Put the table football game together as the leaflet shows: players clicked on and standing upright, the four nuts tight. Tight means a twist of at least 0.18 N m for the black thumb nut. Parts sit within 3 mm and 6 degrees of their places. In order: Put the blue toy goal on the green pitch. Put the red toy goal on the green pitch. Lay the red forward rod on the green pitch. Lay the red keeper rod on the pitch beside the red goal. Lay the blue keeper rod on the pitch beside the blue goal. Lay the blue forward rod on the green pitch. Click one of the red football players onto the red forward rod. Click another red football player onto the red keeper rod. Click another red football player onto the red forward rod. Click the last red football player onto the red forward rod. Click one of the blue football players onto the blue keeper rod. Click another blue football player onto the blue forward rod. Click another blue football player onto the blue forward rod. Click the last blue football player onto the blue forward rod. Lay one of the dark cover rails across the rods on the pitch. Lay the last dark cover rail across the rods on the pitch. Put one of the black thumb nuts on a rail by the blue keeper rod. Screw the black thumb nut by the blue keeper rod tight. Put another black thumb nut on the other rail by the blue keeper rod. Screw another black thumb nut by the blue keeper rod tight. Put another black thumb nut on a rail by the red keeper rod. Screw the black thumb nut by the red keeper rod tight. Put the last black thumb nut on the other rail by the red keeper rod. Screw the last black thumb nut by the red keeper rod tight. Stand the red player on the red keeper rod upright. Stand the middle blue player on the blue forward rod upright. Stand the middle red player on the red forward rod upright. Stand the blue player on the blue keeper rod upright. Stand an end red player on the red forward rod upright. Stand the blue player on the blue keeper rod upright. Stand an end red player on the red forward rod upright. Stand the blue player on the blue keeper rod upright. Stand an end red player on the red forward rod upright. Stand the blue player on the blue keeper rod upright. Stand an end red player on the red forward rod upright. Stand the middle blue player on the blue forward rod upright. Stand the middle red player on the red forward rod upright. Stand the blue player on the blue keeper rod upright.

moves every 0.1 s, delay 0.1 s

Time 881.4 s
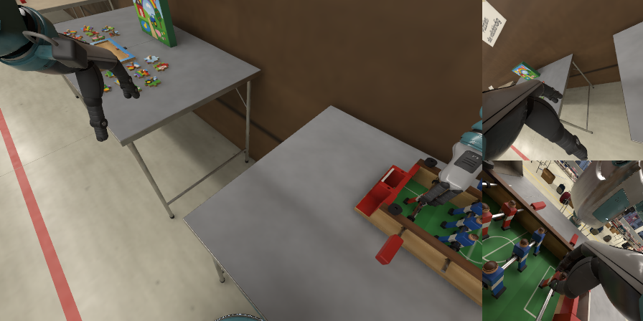C551 R620613320500600500424500435014t515531624i521559625m504559625e620549274 L449555329500600497492497400096t515512623i521394624m504394625e385539285

R499499501496505497500i499493498
R499500501496506496500
R499500501496506496500
R499500501495506496500
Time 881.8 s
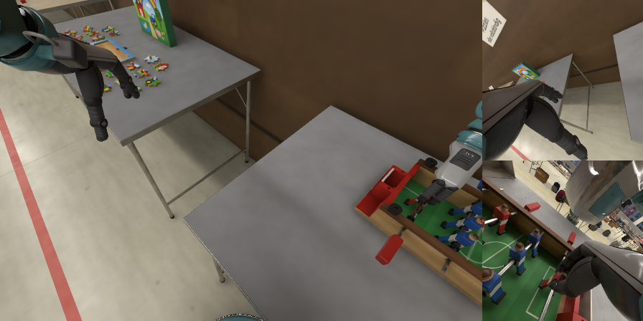C551 R619613321506600493419501441014t514530624i521558625m504559626e619549276 L449555329500600497492497400096t515512623i521394624m504394625e385539285

R499500501495506497500
R499500501495506497500
R499500501496505498500
Rt504513497m501494497
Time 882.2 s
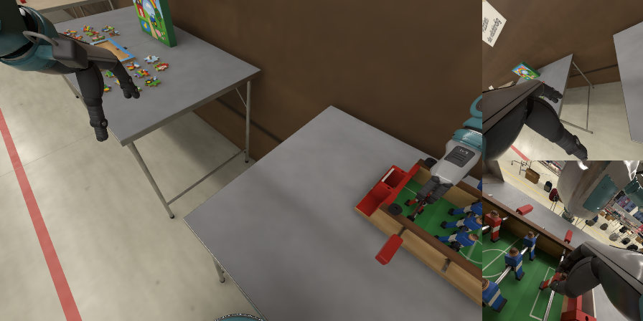C551 R619613321509599486415500447014t513530624i521558625m504560626e616550279 L449555329500600497492497400096t515512623i521394624m504394625e385539285

hold
hold
hold
Rt505513496i500495498
